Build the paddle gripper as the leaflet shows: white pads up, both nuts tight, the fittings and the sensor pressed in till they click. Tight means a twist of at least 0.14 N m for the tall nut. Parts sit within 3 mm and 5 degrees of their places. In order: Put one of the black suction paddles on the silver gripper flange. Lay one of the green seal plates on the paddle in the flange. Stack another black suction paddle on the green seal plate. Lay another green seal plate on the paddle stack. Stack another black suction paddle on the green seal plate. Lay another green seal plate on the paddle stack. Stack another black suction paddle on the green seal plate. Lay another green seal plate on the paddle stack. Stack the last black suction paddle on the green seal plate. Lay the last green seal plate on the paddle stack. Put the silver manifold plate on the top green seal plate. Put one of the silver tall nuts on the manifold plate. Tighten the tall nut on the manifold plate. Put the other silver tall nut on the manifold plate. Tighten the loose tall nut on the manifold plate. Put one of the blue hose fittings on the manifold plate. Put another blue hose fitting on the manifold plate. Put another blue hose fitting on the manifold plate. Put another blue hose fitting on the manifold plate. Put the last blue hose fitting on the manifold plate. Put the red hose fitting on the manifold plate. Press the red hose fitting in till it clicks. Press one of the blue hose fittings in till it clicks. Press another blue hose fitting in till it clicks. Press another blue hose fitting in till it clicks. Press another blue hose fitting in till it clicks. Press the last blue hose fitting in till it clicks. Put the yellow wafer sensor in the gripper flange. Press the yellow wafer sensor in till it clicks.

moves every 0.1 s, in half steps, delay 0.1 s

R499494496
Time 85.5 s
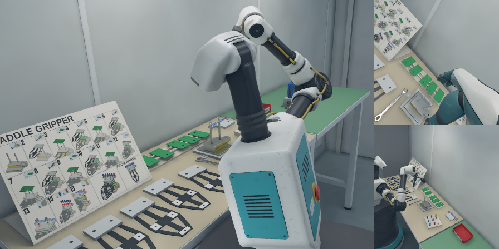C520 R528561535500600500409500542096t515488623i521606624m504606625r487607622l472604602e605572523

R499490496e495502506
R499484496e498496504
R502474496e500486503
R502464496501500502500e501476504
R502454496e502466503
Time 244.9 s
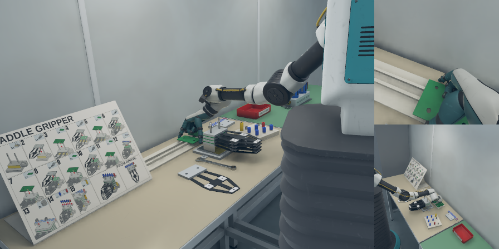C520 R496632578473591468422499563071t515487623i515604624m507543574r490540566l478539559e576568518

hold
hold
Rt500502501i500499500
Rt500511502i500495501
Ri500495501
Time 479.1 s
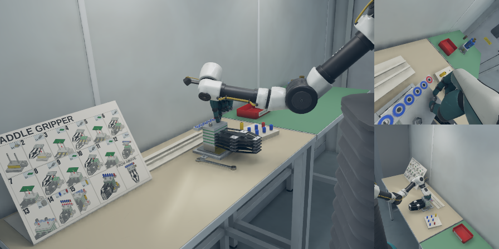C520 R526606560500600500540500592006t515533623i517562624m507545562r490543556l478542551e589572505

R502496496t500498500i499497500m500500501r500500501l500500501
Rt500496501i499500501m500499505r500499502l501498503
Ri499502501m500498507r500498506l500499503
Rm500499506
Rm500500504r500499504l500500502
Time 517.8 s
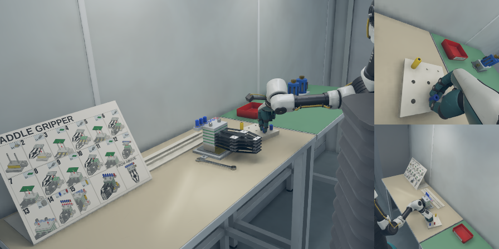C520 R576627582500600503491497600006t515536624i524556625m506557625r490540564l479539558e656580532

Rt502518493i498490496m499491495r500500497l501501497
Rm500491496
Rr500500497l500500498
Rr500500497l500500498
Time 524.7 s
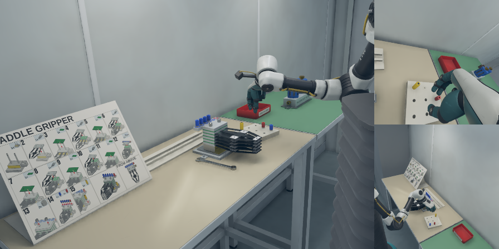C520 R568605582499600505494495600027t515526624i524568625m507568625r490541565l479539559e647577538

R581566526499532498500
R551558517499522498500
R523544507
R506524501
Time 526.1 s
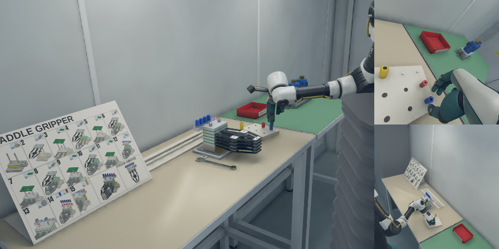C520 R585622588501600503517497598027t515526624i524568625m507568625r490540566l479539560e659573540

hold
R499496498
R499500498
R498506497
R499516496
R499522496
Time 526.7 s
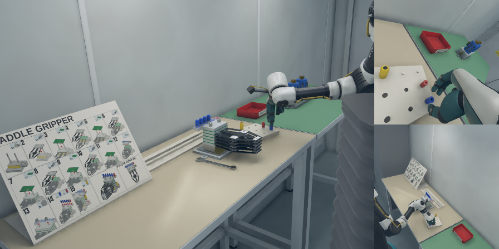C520 R585622588501600503517496598027t515526624i524568625m507568625r490540566l479539560e659573540

R499522496
R499514498
R499506498
hold
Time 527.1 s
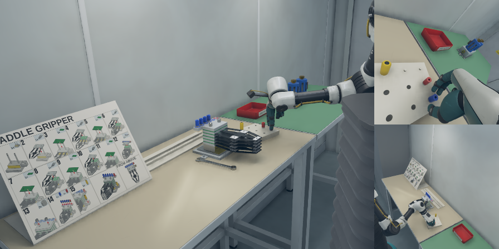C520 R585627588501600503517496598027t515526624i524568625m507568625r490540566l479539560e658576537

R499498498
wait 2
Rt500505500i500495500m500496500
hold
Ri500495500m500496500
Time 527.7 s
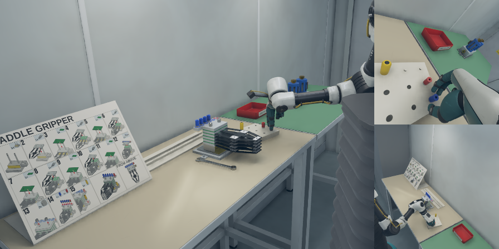C520 R585627588501600503517496598022t515528624i524565625m507566625r490540566l479539560e658576537

Rt500504500i500495500m500496500
Rt500504500i500495500m500496500
Rt500504500i500495500m500495500
Rt500504500i500495500m500495500
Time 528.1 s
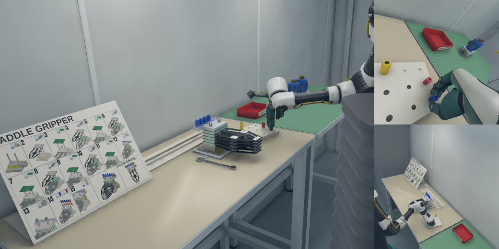C520 R585627588501600503517496598012t515533624i524559626m507561625r490540566l479539560e658576537

Rt500499500i500499500m500495500
Rt500502500i500498500m499500500
Rt501510497i499496498m499498498r500500499l500500499
Rt502518494i498492497m499495497r500500497l500500497
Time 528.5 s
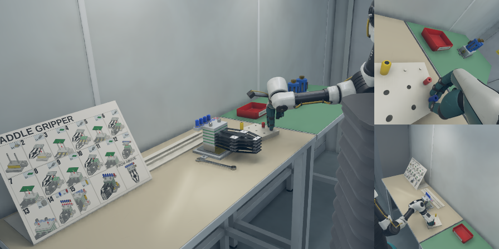C520 R585627588501600504517496598010t515533625i524557626m506558625r490540566l479539560e658576537

Rt502515495i498493497l501500497
Ri498492498m500494498r500500497
Ri498492497r500500497l501501497
Rm500493497
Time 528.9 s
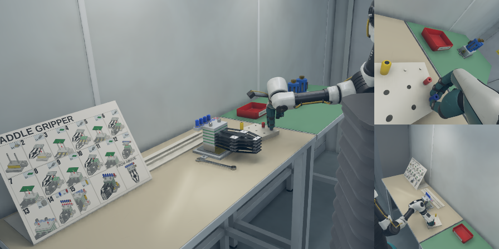C520 R585627588501600503517496598006t514537624i524557626m506558625r490540562l479539556e658576537

Rt502513496r500500497l500500498
Rt503514495i499492497r500500497l500500498
R499494498l500500498
R498482497t503515495i498491497r500501498l500501498
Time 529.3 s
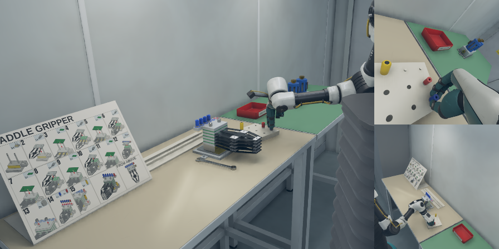C520 R585627588501600503517496598005t514536624i524556625m506557625r490540559l479540553e658576537

R495464496500498500500
R475442491500492500500t503515495m500493497l500501499
R452426484500482500500t503516494r499501499l500501499
R419422474500470500500
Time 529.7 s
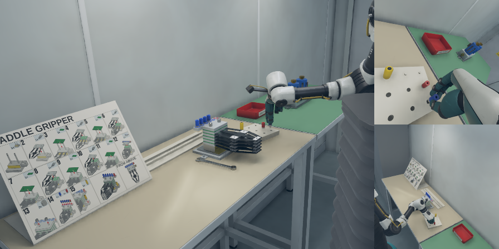C520 R582619587500600504514496599005t514537624i524556626m506557625r491541557l479541552e658574540

R399424467500458500500
R382432462500452500500t503517494i498490496m499492496r500502499
R378438460500450500500l500501500
R375444460500450500500i498489496
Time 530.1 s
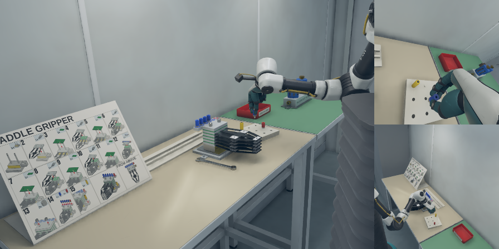C520 R563606581500600503487497599005t514537624i524556626m506557625r490543556l478541551e645578537

R375448460500450500500t503518493
R374454458501450502500
R376462457501450502500
R384480458501452502500
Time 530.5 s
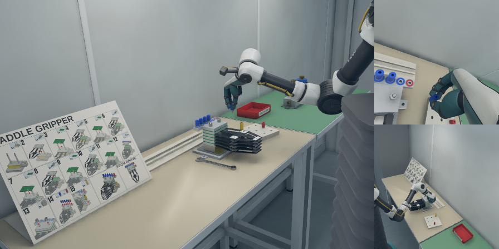C520 R538597573499600503455497589004t514537624i524556626m506557625r490543556l478542551e623581527

R400498466501458502500
R436518476501472502500
R467526487501486502500
R494520495
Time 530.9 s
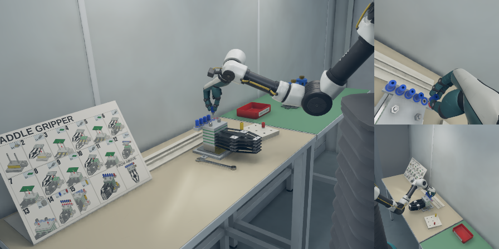C520 R521597568498600503434497575004t514537624i524556626m506557625r490543556l478542551e607579519

hold
hold
hold
hold
hold
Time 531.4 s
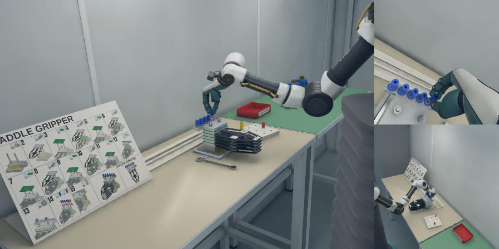C520 R520599567498600503434496575004t514537624i524556626m506557625r490543556l478542551e607580518

R503498498t504517493i497489495
R506498498
hold
hold
hold
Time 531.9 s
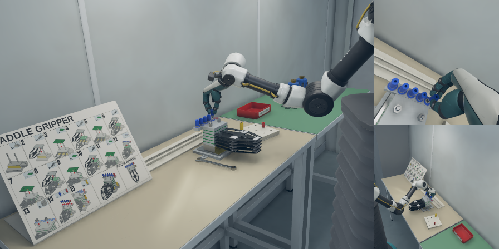C520 R521600567498600503434496575005t514537623i524556625m506557624r490543556l478542551e608580519

hold
R502498496502498503500
R501500494504498505500
R504502495503500508500
R501500494503500508500
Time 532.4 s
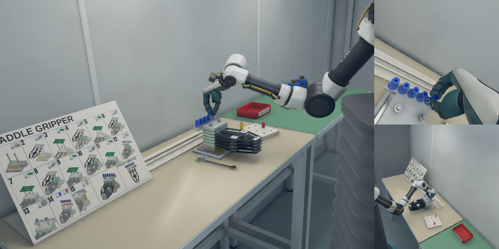C520 R521600567496600504433494574005t514537623i524556625m506557624r490543556l478542551e609580518

R502504496
R500506497
R502510499
R502510499
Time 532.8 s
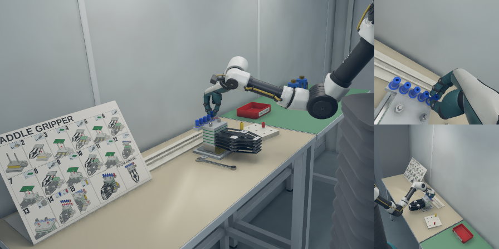C520 R521602567493600506434491574005t514537623i524556625m506557624r490543556l478542551e611582518

R500508497
R502506496
R502504496t505517494
hold
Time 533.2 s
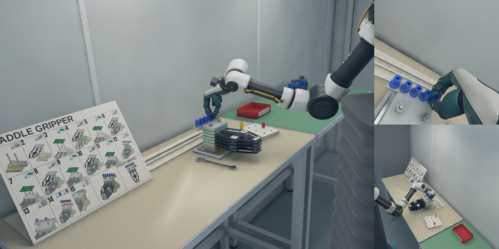C520 R521603567493600506434491574004t514537623i524556625m506557624r490543556l478542551e611582517

R500496497
hold
hold
hold
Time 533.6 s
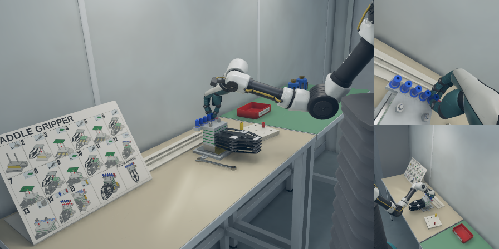C520 R521603567493600506434491574005t515537624i524556625m506557624r490543556l478542551e611582517

hold
hold
R503494498t502510497i499494498m500496498
R503492498t500501500i500499500m500499500
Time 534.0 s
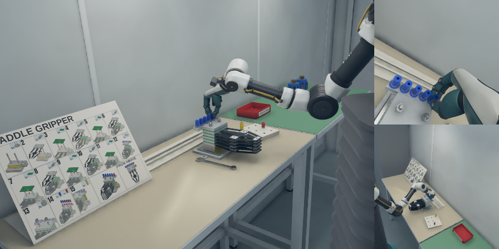C520 R521603567493600506434491574005t514537624i524556625m506557624r490543556l478542551e611582517

Rt500498500i500502500m500502500
R500488497t500496500i500504500m500504500
R500472497t501492500i500510500m500509500r500499502l500499501
R508454501501502502500t501492500i500511499m500510500r500497503l500498503
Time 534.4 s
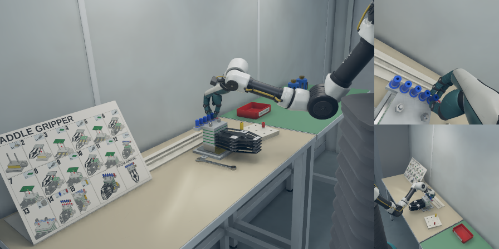C520 R521602567493600505433491574011t514533624i524559625m506560625r490543556l478542551e611582517

R539450518500514500500i500507500m500506501r500498507l501498506
R574462537499524498500t500498500r500500505l501499503
R600488552499532498500r500500503l500500502
R611512556499534498500r500500502l500500502
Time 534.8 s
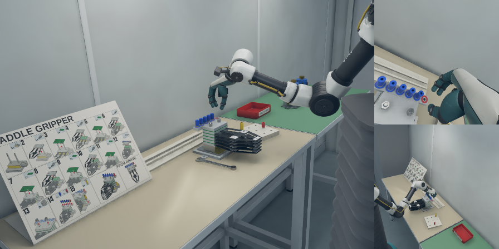C520 R529595572494600506442491581027t515526624i524568625m506568625r490541562l478540556e615581522

R615528558498536497500r500500502
R613534555498536497500r500500502
R609538553498536497500r500500502l500500501
R606544552498534497500
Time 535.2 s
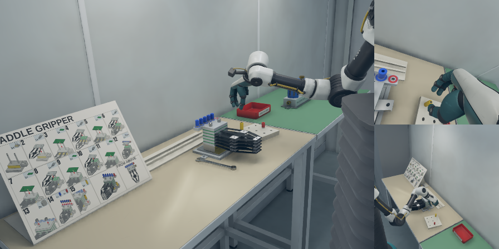C520 R552601583496600506463493592026t515526624i524568625m506568626r490541564l478540558e635578535

R603548552498534497500r500499501l501500501
R599554550498532497500
R585560541498526497500
R566562530498520497500l500499501
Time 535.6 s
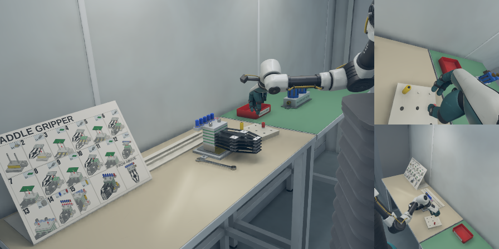C520 R572611594499600505484495599026t515526624i524568625m506568626r490540566l479540559e654568546

R541552517499512498500
R518538507500506500500
R504520499
hold
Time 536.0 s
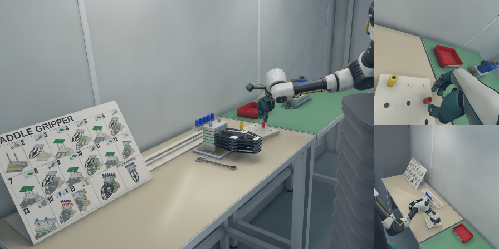C520 R579621597500600504491496600026t515526624i524568625m506568626r490540566l479539560e659567546

R499498498500500500500
hold
hold
R496502498
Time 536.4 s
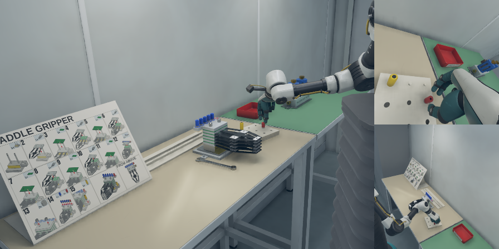C520 R579622597500600503491497600026t515526624i524568625m506568626r490540566l479539560e659568546

R495510496
R496520495
R499522496
R499516498
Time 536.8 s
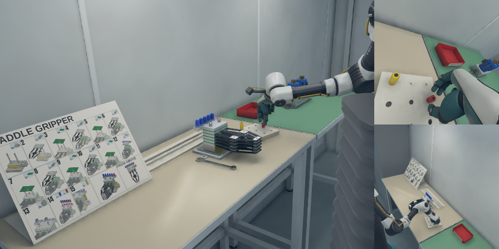C520 R579625597500600503491497600026t515526624i524568625m506568626r490540566l479539560e658570544

R500510500
hold
hold
hold
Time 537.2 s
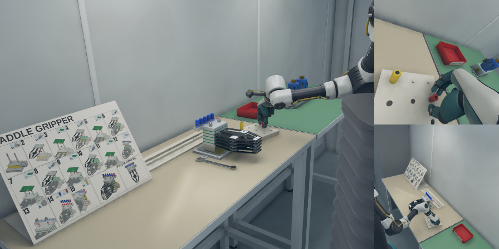C520 R579627597500600503491497600026t515526624i524568625m506568626r490540566l479539560e657572542

hold
hold
R498496497
R496496498
hold
R499498498
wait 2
Rt500504500i500495500m500495500
hold
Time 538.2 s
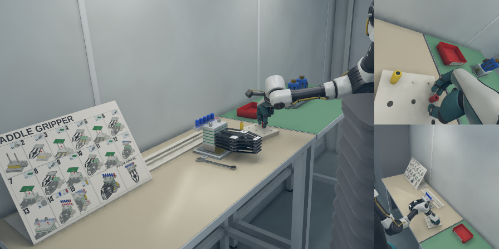C520 R578627597500600504491497600026t515526624i524568625m506568626r490540566l479539560e657572542

Ri500495500m500494500
Rt500503501i500495500m501494500
Rt500503501i500495500m501494500
Rt500504500i500494500m500494500
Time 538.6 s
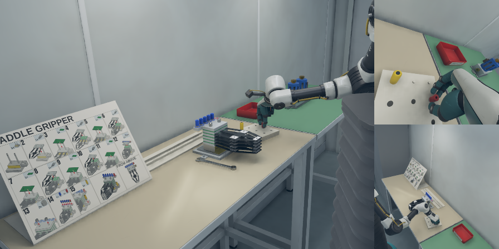C520 R578627597500600503491497600016t515530624i524562626m506561626r490540566l479539560e657572542

Rt500506500i500494500m500494500
Rt500506500i500494500m500494500
Rt500501499i499494499m500499499
Rt501509497i498496498m499495497l500500499
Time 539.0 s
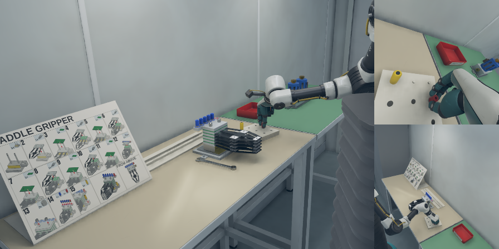C520 R578627597500600504491496600007t515533625i525555626m507556627r490540566l479539560e657572542

Rt501517494i498494497m499492495r500500497l501500497
hold
Rr500500497l501501497
Rr500500497l501500497
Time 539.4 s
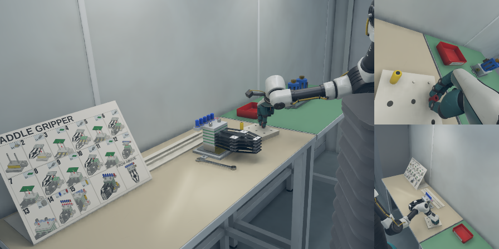C520 R578627597500600503491497600005t515535625i524555625m506555625r490540564l479539557e657572542

Rr500500497l500500498
Rr500500497l500500498
hold
R499494498r500501497l500501498
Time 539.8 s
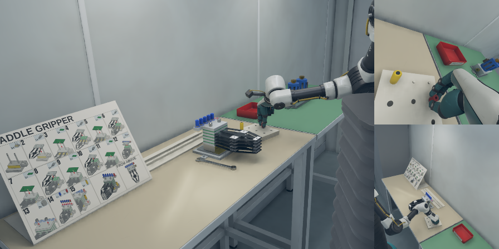C520 R578627597500600503491497600005t515535625i524554625m506555625r490540560l479539554e657572542

R499482498
R498468497
R483448491500496500500r499501499l500501499
R464436482500490500500
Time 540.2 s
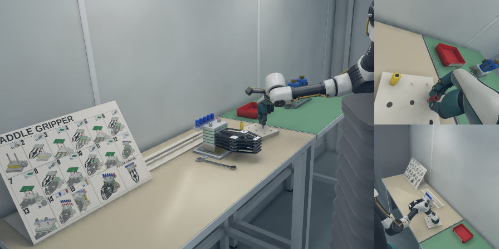C520 R578623597500600504491496600005t515535625i524554625m506555625r490541558l479540552e657571543

R435426472500480500500
R417426461500472500500r500501499l500501499
R401430453500466500500
R397438451500464500500
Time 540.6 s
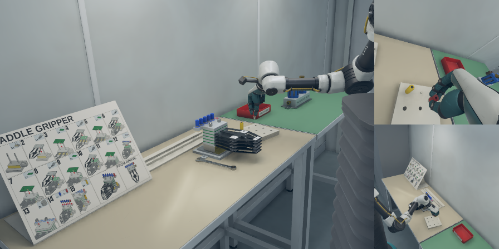C520 R565610591499600503477497597005t515535625i524554625m506555625r490542557l478542551e651571544

R395444449500464500500
R393446449500462500500
R391450447501462502500
R394458448501462502500
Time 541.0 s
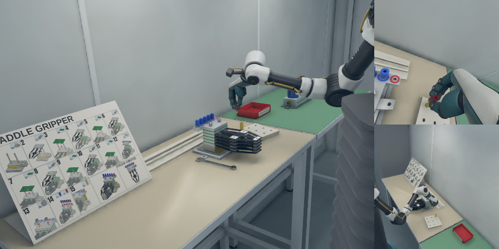C520 R545599582499600503454497589005t515535625i524554625m506555625r490542556l478542551e632578536

R403476449501466502500
R417494458501470502500
R447514470500480500500i498493497r500501499
R476520485
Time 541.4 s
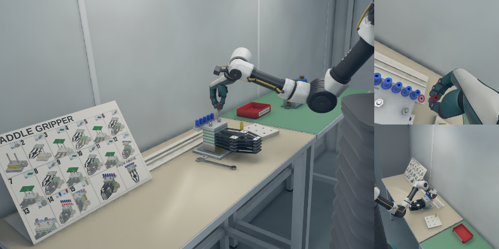C520 R526596573498600503435496576005t515535625i524554625m506555625r490542556l478542551e614579526

R495516494t500515495i498494498m500493497
R500504497501500502500
hold
hold
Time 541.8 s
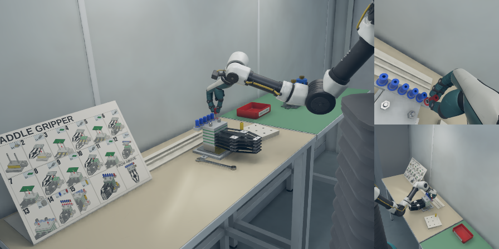C520 R524599572498600503434496575005t515535625i524555626m507555626r490543556l478542551e612579523

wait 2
R503496498
hold
R503496498
hold
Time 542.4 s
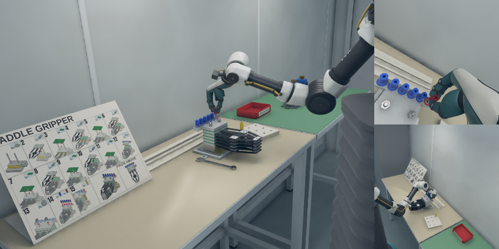C520 R525599572498600503434496575005t515535625i524555626m507555626r490543556l478542551e612579523

hold
R502498496
R500500497503500500500
R500502497
R500504497504500499500
R502504499504500499500
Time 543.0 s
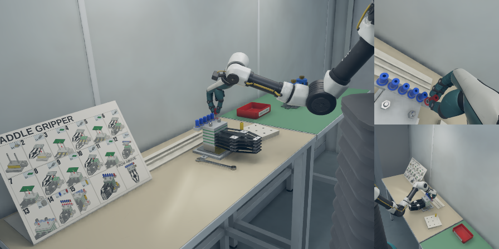C520 R524600572498600504434495575005t515535625i524555626m507555626r490543556l478542551e612580523

R500506497
R502506499
R502508499
R502510499
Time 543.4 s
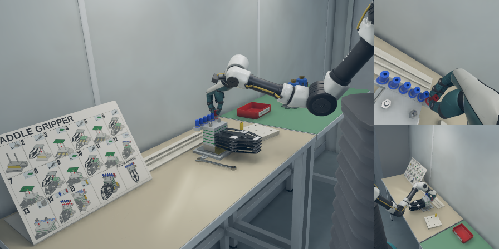C520 R524602572498600506434494575005t515535625i524555626m507555626r490543556l478542551e612580522

R500510497
R500506497
Ri499493497m499492496
R500496497t501518493i498492496m499491495
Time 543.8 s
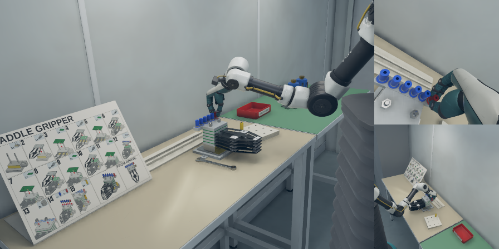C520 R524603572498600506434494575005t515535624i524555626m507555626r490543556l478542551e612581521

hold
Ri498492497
hold
R502494496
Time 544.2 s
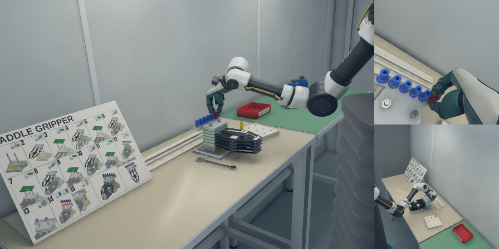C520 R524604572498600506434494575005t515535624i524555625m507555626r490543556l478542551e612581521

hold
Rt501512496i499495498m499493497
Rt500503499i500499499m500498499
R502492496t500498500i500502500m500501500
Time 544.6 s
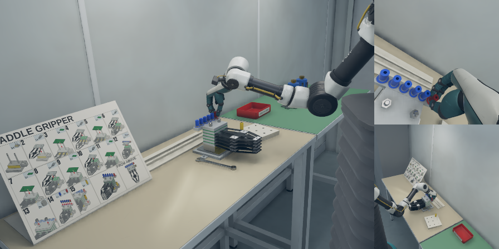C520 R524603572498600506434494575005t515535624i524555625m507556626r490543556l478542551e612581521

Rt500496500i500504500m500504500
R502486499t500494500i500508500m500508500r500500501l500500501
R502474499t500491500i500512500m500512499r500499504l501498503
R502460499502500503500t500495500i499508500m500509499r500497505l501498506
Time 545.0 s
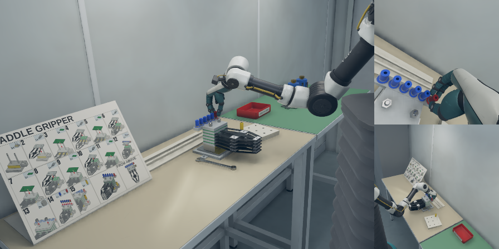C520 R524603572498600506434494575014t515531624i525559625m507560626r490543556l478542551e612581521

R506450498509500511500m499504500r500498506l500499503
R508454497513500517500m499500500r500499503l501498503
R508478497511500514500r500500502l501499503
R505502496506498508500m500499500r500500502l501499503
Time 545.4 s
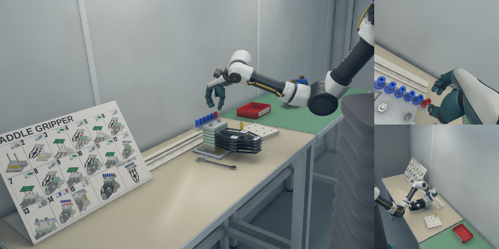C520 R525595572492599511434487574027t515526624i524567625m506568625r490540562l478540556e614581523

R503508498r500500502
Rr500500502l500500501
Rr500500502l500500501
hold
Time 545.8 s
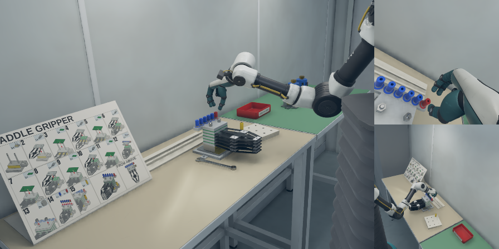C520 R525595572488598513434482573026t515526624i524567625m506567625r490540564l479539559e617582522

hold
Rt508504501i501507501m500502501
Rt533519495i502523501m500518504r500497508l500500502
Rt549538482i503557487m500551500r497515541l499502520
Rt542553465i502563475m499565489r492563553l491529543
